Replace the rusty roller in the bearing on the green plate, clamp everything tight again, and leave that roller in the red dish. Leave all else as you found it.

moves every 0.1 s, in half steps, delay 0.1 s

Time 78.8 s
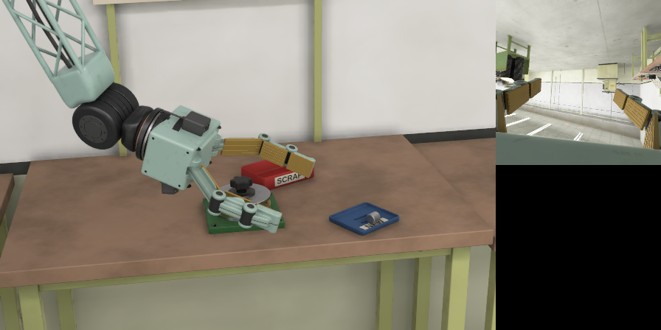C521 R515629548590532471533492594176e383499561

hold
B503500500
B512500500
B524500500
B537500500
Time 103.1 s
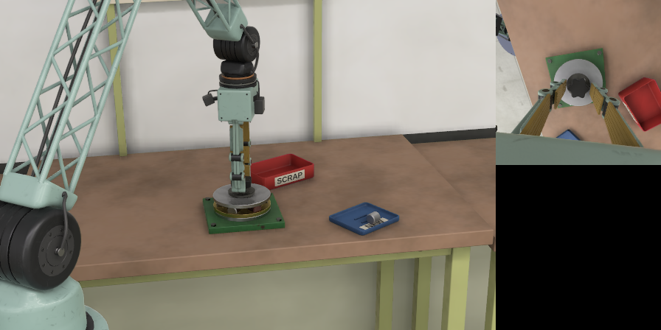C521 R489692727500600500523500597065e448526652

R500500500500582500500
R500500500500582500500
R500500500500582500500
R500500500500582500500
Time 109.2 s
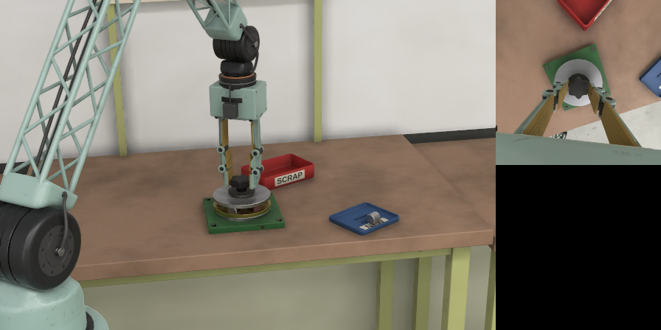C521 R489692727500600500596500471053e448526652

R501500498500418500500
R500500500500418500500
R500500500500418500500
R501500498500420500500
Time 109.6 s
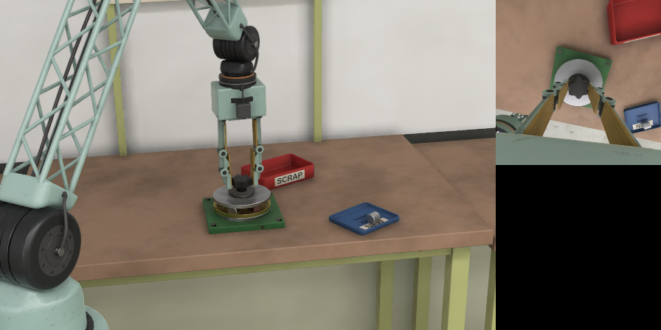C521 R489692727500600500595500531053e448526652

R503500499500418500500
R503500499500418500500
R502500501500418500500
R500500500500418500500
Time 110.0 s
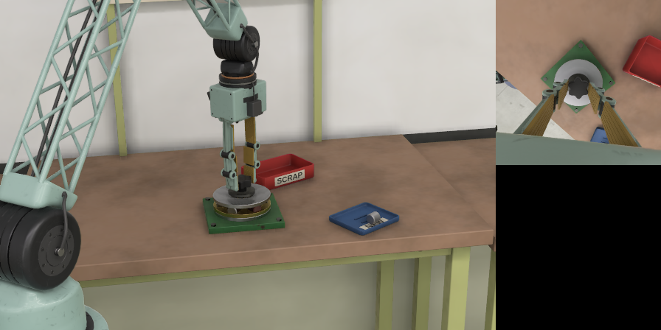C521 R489692727500600500566500575053e448526652

R502500501500418500512
R502500501500440500500
R503500499500472500500
hold
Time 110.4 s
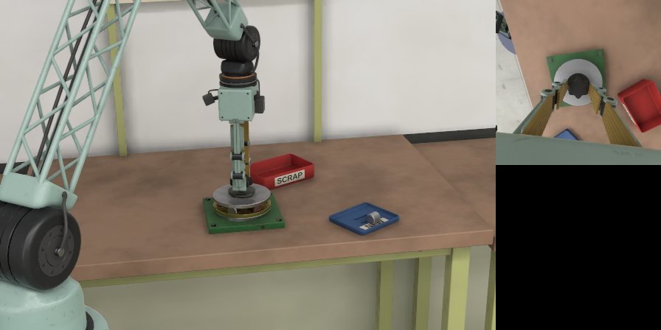C521 R490692727500600500510500599063e448526652

hold
hold
R499500502500534500500
R500500500500568500500
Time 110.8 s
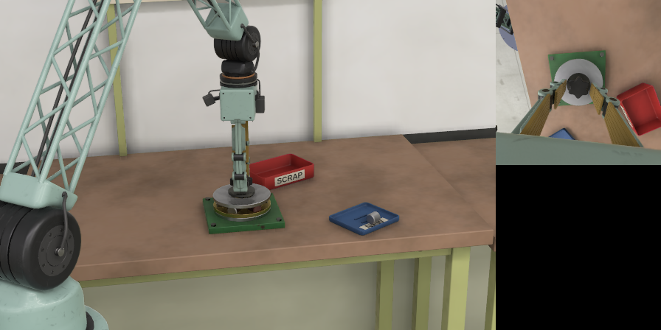C521 R490692727500600500509500600065e448526652

R500500500500582500500
R500500500500582500500
R500500500500582500500
R500500500498582499500
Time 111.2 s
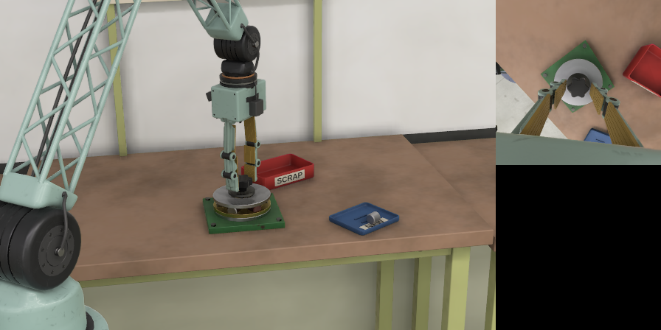C521 R490692727500600500564500577065e448526652

R500500500498582499500
R499500502500582500500
R500500500500580500500
R500500500500580500500
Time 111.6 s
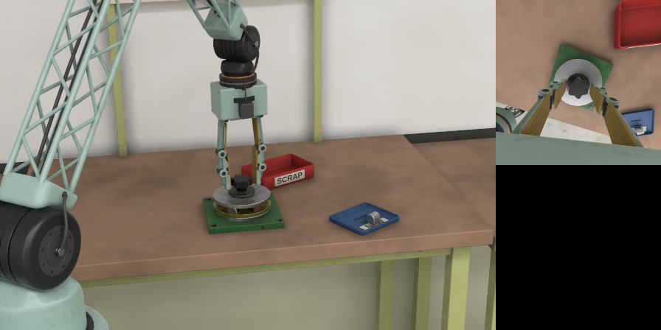C521 R490692727500600500596500527065e448526653

R500502500500582500500
R498500499500584500500
R498500499500584500500
R500500500500584500500
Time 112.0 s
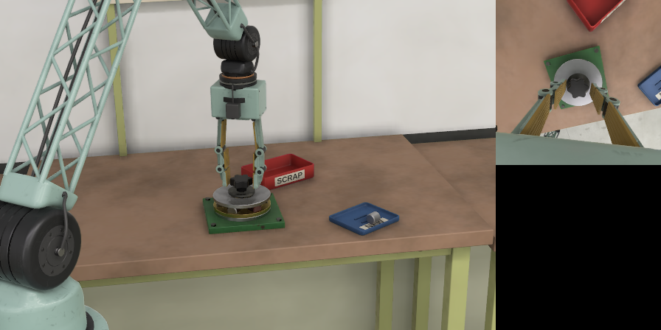C521 R489692727500600500594500467065e448526653

R500500500500584500500
R500500500500584500500
R500500500500584500500
R500500500500584500500
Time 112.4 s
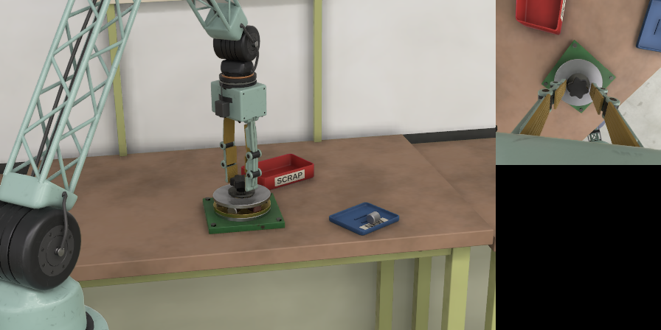C521 R489692727500600500558500418065e448526653

R500500500500586500500
R500500500500586500500
R500500500500584500500
R500500500500584500500
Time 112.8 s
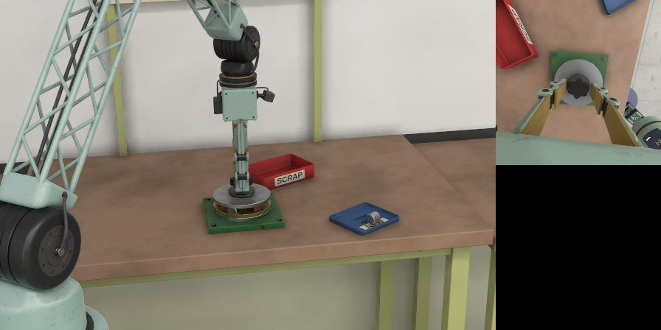C521 R489692727500600500506500400065e448526653

R500500500500584500500
R500500500500584500500
R500500500500584500500
R500500500500584500500
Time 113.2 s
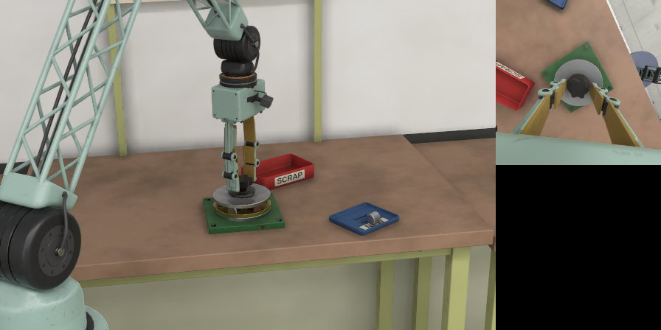C521 R489692727500600500440500420065e448526652

R500500500500586500500
R500500500500586500500
R500500500500584500500
R500500500500582500500
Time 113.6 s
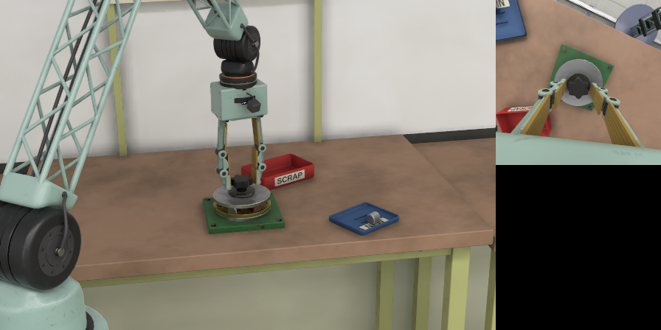C521 R489692727500600500404500471065e448526652

R500500500500582500500
R500500500500570500500
R500500500500538500500
hold
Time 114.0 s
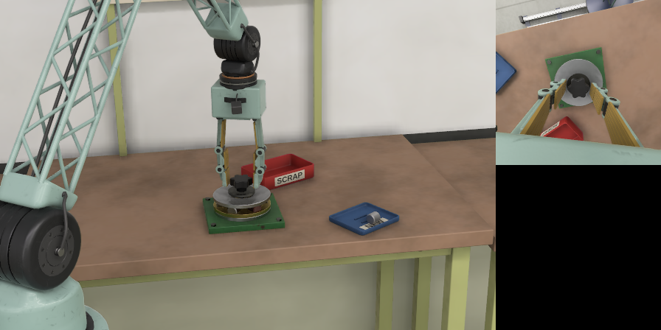C521 R490692727500600500403500524065e448526652

hold
R500500500500498500478
hold
hold
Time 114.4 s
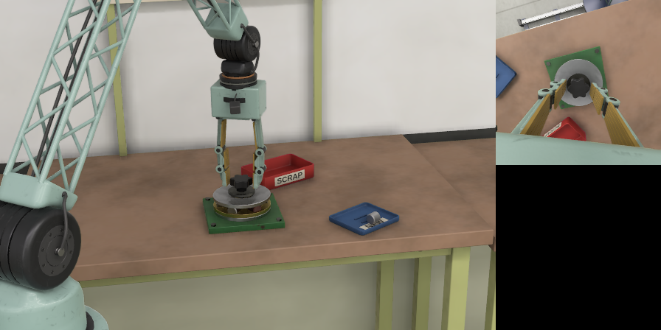C521 R489692727500600500403500524065e448526652

hold
hold
hold
R500500500500488500500
